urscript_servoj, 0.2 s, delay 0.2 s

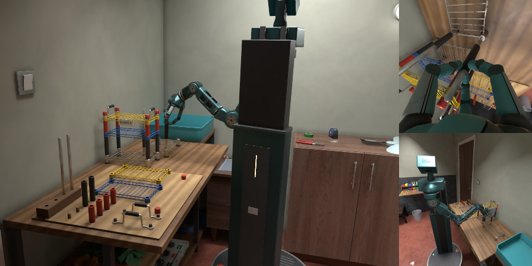R joints -95 33 98 -1 -73 -151, -16 575 203, -33 33 -89, -30 -93 -23, 17, tips 0 -16 152, 13 7 152, -17 10 153. Torso joints 661. Base. Camera -1529 -474 603, 85 47 -24, 49 -87 2
servoj([-1.6662, 0.5716, 1.7067, -0.0220, -1.2663, -2.6295])
rq_move(226)
set_thumb([0.000, -0.016, 0.152])
set_index([0.013, 0.007, 0.152])
set_middle([-0.017, 0.010, 0.153])
set_torso([0.661])
set_base([0.000, 0.000, 0.0000])

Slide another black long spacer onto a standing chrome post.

servoj([-1.6182, 0.4157, 1.6791, 0.0928, -0.9623, -2.6132])
rq_move(248)
set_thumb([0.000, -0.013, 0.151])
set_index([0.009, 0.007, 0.151])
set_middle([-0.011, 0.005, 0.150])
set_base([0.000, 0.000, 0.0006])
